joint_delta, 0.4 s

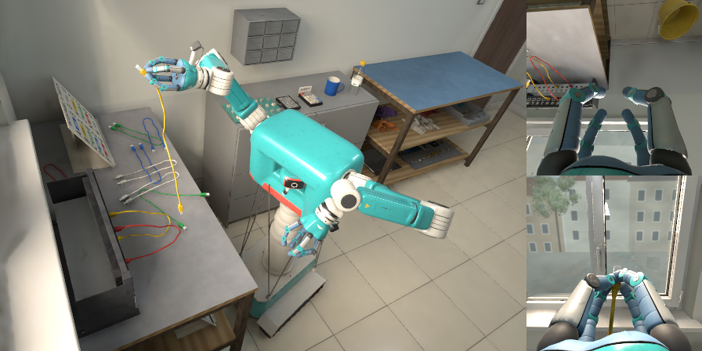R joints 147 50 -98 77 38 -70 -144, 602 -174 687, 93 -26 28, 0 -73 -68, 6, tips 0 -1 121, 7 0 123, 0 18 122, -12 0 122. L joints 131 93 -94 115 107 -69 -14, 476 298 325, 54 -20 -82, -31 85 -42, 36, tips 0 25 123, 25 0 123, 0 -25 123, -25 0 123. Torso joints 292. Base. Camera 1096 610 1164, -61 -45 -66, -69 71 14

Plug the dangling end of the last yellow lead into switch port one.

R500500500500500500500494t500516488i473500479m507469478r520507486 L500500500500500500500499t500500500i500500500m500500500r500500500 B510500501
